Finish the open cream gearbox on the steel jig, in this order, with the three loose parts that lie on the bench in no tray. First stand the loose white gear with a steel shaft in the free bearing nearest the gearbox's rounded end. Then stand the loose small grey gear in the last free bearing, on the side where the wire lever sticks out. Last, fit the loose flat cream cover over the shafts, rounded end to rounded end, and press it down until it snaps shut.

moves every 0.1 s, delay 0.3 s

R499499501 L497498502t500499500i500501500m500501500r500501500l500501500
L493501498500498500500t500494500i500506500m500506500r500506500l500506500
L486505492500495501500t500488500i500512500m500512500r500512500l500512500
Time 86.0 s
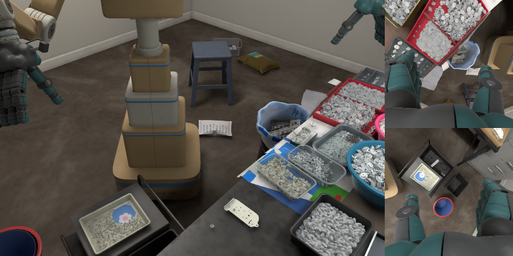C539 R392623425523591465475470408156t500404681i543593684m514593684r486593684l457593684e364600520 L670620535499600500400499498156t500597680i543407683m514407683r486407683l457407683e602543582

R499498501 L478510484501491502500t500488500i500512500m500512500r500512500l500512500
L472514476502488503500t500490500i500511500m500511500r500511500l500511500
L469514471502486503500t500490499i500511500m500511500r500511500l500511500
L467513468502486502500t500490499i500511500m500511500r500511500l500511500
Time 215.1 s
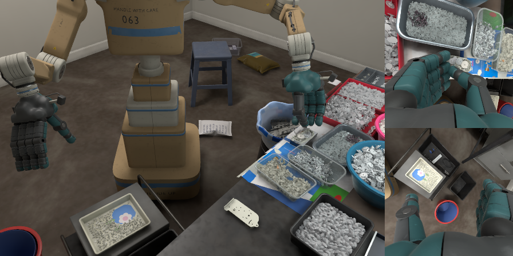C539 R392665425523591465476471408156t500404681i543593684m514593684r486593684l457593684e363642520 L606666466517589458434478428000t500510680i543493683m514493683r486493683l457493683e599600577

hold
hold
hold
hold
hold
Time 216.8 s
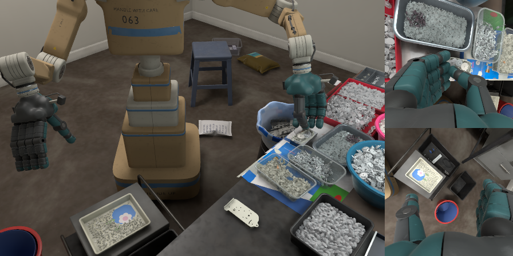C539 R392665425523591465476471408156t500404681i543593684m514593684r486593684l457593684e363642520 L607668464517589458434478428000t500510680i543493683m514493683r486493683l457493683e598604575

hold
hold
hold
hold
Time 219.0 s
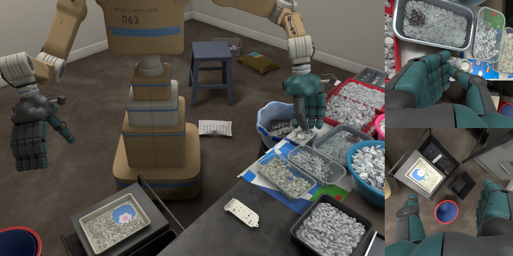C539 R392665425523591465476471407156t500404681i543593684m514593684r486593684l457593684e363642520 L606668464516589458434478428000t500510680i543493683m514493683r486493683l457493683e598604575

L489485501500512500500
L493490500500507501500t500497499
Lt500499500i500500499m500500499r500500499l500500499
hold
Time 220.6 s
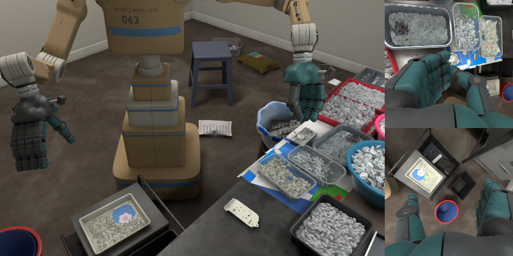C539 R392665425523591465476471408156t500404681i543593684m514593684r486593684l457593684e363642520 L600658463505589455419477446000t500511681i543493684m514493684r486493684l457493684e601591576

hold
hold
hold
hold
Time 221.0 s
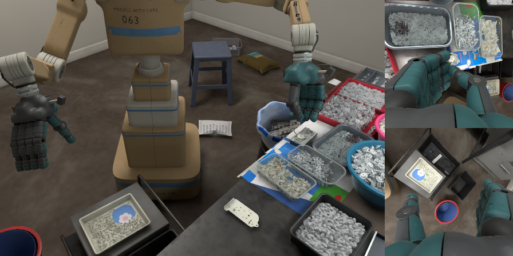C539 R392665425523591465476471408156t500404681i543593684m514593684r486593684l457593684e363642520 L600658463505589455419477446000t500511681i543493684m514493684r486493684l457493684e601591576

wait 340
L504495511500498499500
L507493520500497499500
L508492524500496500500
L508492523500496500500
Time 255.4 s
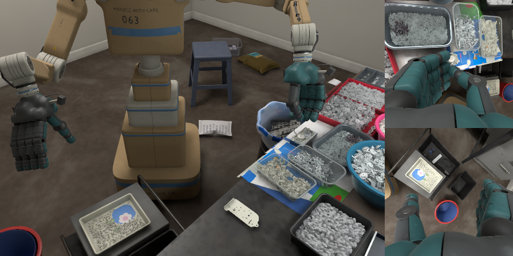C539 R392665425523591465476471408156t500404681i543593684m514593684r486593684l457593684e363642520 L600658463505589455419477446000t500511681i543493684m514493684r486493684l457493684e601591576

L506493519500497500500
L502495512e484439476
Le491473485
Le497492495
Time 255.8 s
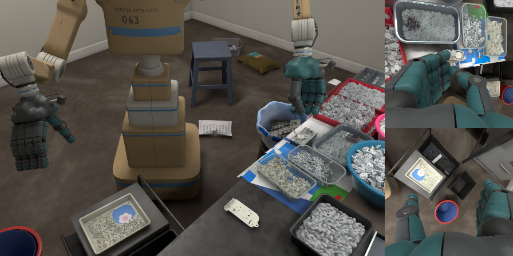C539 R392665425523591465476471408156t500404681i543593684m514593684r486593684l457593684e363642520 L603656471509589455422478441000t500511681i543493684m514493684r486493684l457493684e601567579

hold
hold
L498495506
hold
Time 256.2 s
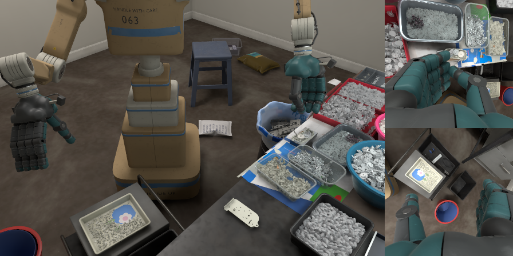C539 R392665425523591465476471407156t500404681i543593684m514593684r486593684l457593684e363642520 L604656472509589455423478440000t500511681i543493684m514493684r486493684l457493684e597551572

hold
hold
hold
hold
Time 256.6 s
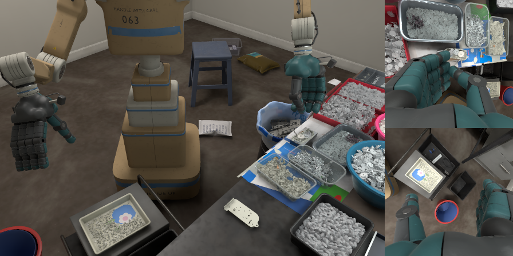C539 R392665425523591465476471408156t500404681i543593684m514593684r486593684l457593684e363642520 L604656473509589455423478440000t500511681i543493684m514493684r486493684l457493684e596551572

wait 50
L498491498496501501500
L496486490492502503500
L494481482489502504500
L492478475486503505500
L490477472484504506500
L487478470484504506500
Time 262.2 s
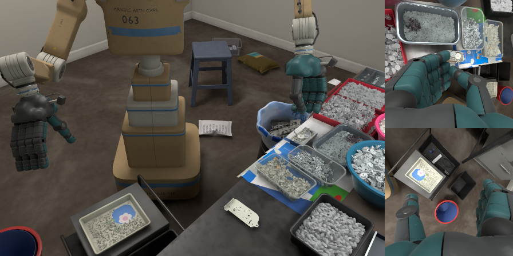C539 R392665425523591465476471408156t500404681i543593684m514593684r486593684l457593684e363642520 L604654469506587451423473442000t500511681i543493684m514493684r486493684l457493684e597552573

L484478468484504505500
L481478466483505506500
L478477466483505506500
L475477466484504506500
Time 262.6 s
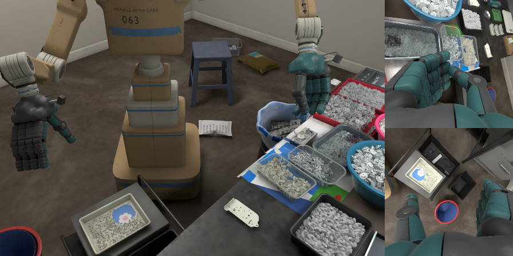C539 R392665425523591465476471408156t500404681i543593684m514593684r486593684l457593684e363642520 L600646456497574433423455454000t500511681i543493684m514493684r486493684l457493684e601568579

L474477468485504505500
L474478470486505505500
L478482477489504504500
L483487485492502503500
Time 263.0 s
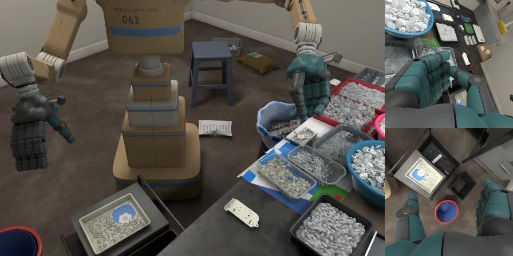C539 R392665425523591465476471408156t500404681i543593684m514593684r486593684l457593684e363642520 L590637440486557419425440471000t500511681i543493684m514493684r486493684l457493684e601590577

L491492494496501501500
hold
hold
hold
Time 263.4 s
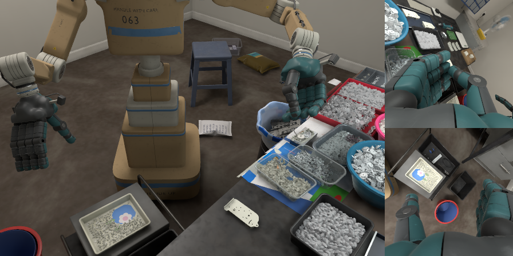C539 R392665425523591465476471408156t500404681i543593684m514593684r486593684l457593684e363642520 L581630428478542412428432486000t500511681i543493684m514493684r486493684l457493684e598603570

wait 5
L499497501
hold
hold
hold
hold
